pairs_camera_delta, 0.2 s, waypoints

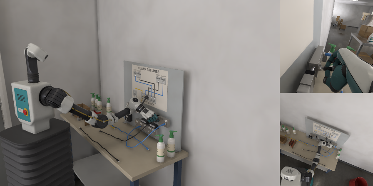R 126 215 1643, 58 78 25, 43 -3 -90, 0, tips 12 37 106, 19 57 108, 6 45 63, -10 43 55, -22 42 51. Base. Camera 809, 0 -97 -26

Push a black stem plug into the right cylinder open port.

position x=+6 y=-3 z=+5 rotation rx=+0.9 ry=+2.3 rz=-0.7 grip=+1 thumb thumb_x=+8 thumb_y=+20 thumb_z=-12 index index_x=+4 index_y=-19 index_z=-13 middle middle_x=+0 middle_y=+0 middle_z=-1 ring ring_x=+0 ring_y=+0 ring_z=+0 little little_x=+1 little_y=-1 little_z=+1 | base forward=+0 left=+0 turn_left=+0.0
